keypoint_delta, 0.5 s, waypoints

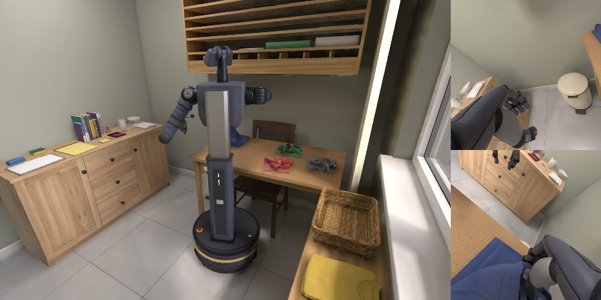R 12 599 1987, 14 99 -7, -89 16 43, 0, tips 17 38 124, 21 53 126, 3 49 125, -12 47 122, -28 49 109. L -368 605 1886, 0 100 8, 6 8 -99, 36, tips 15 -21 124, 21 -72 125, 4 -73 125, -12 -73 121, -28 -75 109. Base. Camera 788, -1 39 92, 100 3 0

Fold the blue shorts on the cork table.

R446564526522493490523497490t502531485i499478490m501492496r500500500l500501501 L500500500501500504501500495t500500500i500499500m500500501l500500500 B500500500
